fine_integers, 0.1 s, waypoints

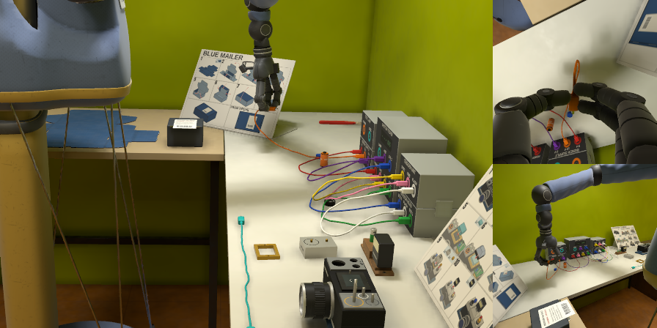R 635 185 140, 13 -4 -99, 58 82 4, 7, tips 0 -18 159, 15 7 160, -15 15 160. Base. Camera 90 -1874 640, 21 93 -31, 98 -22 3
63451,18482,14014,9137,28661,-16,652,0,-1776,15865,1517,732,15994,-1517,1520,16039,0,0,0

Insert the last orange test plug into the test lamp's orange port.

70055,19854,14830,7247,29166,288,0,0,-374,15068,1517,-368,15394,-1517,420,15539,3,-16,-11
